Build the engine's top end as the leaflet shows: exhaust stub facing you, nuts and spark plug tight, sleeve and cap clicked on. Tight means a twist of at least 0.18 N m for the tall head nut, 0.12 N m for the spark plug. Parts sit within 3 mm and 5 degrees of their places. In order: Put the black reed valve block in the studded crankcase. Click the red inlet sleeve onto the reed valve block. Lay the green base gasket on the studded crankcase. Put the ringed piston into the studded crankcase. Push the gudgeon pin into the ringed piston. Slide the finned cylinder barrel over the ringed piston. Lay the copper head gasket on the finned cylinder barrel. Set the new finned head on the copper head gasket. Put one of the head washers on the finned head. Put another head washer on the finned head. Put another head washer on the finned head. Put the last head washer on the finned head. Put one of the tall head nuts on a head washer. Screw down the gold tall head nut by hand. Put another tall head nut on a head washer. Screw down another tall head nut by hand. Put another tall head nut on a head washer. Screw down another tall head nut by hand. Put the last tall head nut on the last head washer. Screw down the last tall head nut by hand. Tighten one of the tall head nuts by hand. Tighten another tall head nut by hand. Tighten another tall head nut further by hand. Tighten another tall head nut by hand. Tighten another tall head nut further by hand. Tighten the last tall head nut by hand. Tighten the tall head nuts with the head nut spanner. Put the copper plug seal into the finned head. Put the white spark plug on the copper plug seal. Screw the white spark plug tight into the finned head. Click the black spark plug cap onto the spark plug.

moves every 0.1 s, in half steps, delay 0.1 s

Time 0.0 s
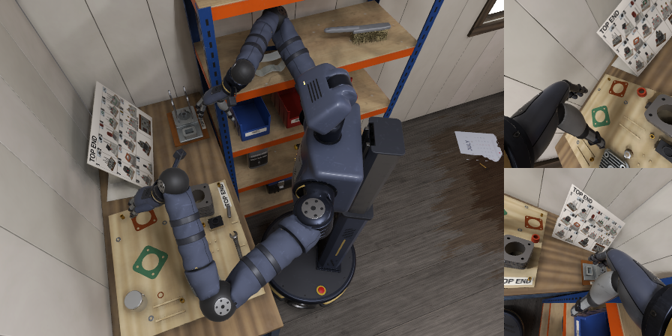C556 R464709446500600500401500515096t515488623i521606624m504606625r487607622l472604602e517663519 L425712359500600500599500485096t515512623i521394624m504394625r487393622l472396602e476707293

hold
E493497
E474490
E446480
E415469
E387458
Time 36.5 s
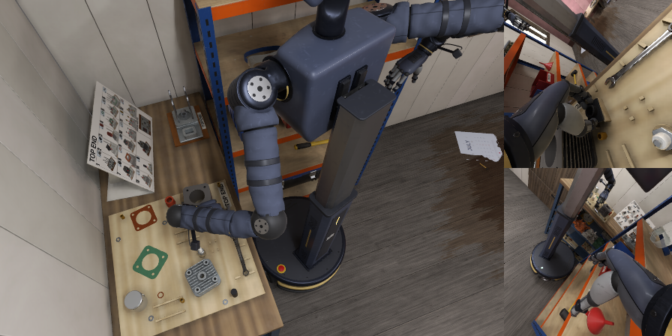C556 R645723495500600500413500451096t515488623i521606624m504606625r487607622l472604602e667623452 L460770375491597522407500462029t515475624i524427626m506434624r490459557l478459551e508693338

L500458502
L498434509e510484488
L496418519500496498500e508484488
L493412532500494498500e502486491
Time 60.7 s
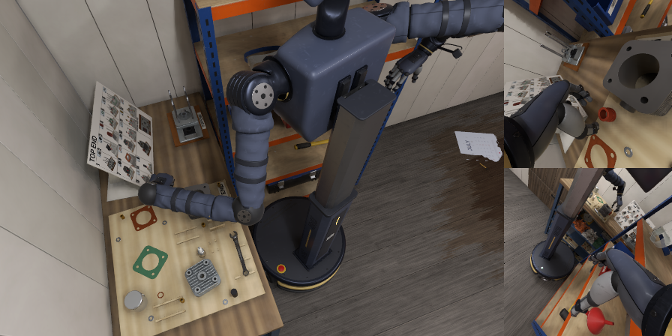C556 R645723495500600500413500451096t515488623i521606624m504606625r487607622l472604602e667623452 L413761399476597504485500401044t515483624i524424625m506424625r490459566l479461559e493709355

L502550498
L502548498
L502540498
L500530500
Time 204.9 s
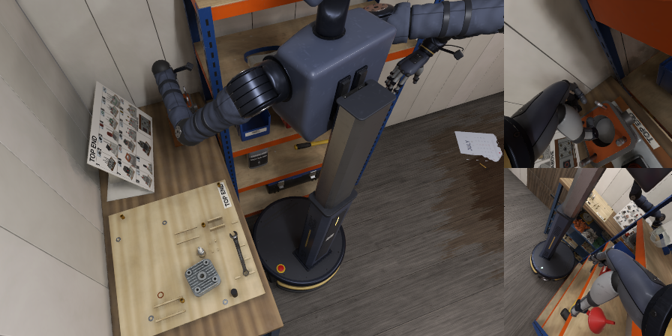C556 R645723494500600500412500452096t515488623i521606624m504606625r487607622l472604602e668623451 L413744516507600495525493403019t517477606i517430608m506456574r490460566l479461559e445701422

L498436500500498500500
L498430498500488500500
L499438494500478498500
L497458488500468498500
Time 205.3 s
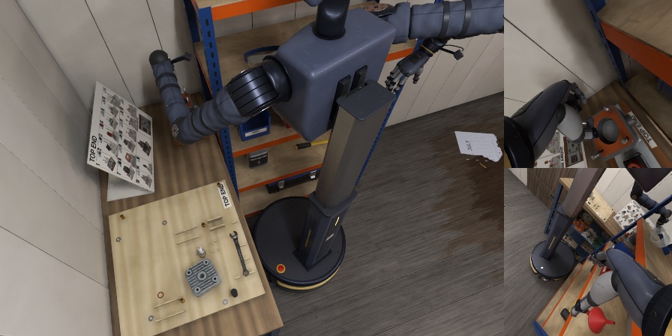C556 R645723494500600500412500452096t515488623i521606624m504606625r487607622l472604602e668623451 L413731516507600495531493405019t517477606i517430608m506456574r490460566l479460560e443699422

L496476484500464500500
L498490480498464500500
L497496476500462500500
L497502470500462500500
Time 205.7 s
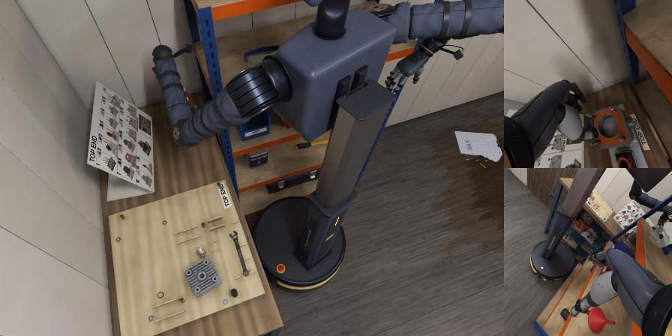C556 R645723494500600500412500452096t515488623i521606624m504606625r487607622l472604602e668623451 L412726512509600497555493417019t517477606i517430608m506456574r490460566l479460560e443700420

L496506466500464500500
L497510462498464502500
L499514457498462502500
L498516453500462500500
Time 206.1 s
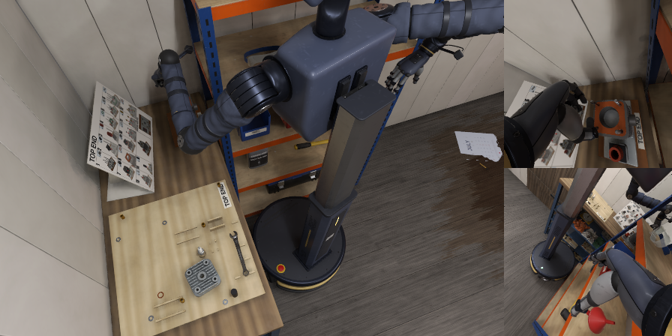C556 R645723494500600500412500452096t515488623i521606624m504606625r487607622l472604602e668623451 L411728504508600500576494436019t517477606i517430608m506456574r490460566l479460560e447704416

L499516451500462500500
L500516447498462500500
L502518444498464500500
L501520440498464500500
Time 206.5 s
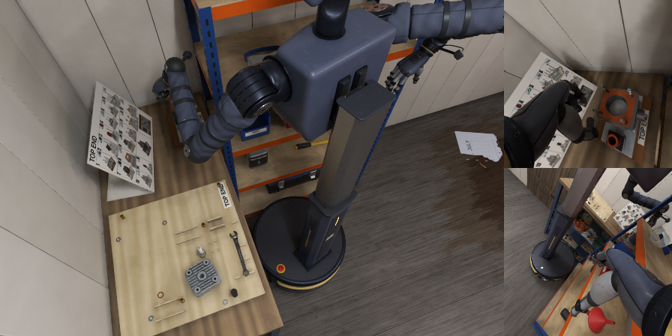C556 R645723494500600500412500452096t515488623i521606624m504606625r487607622l472604602e668623451 L411732493508600503592494460019t517477606i517430608m506456574r490460566l479460560e452709410

L502520438498462500500
L503518434498462502500
L503518432498464502500
L505518429498464500500
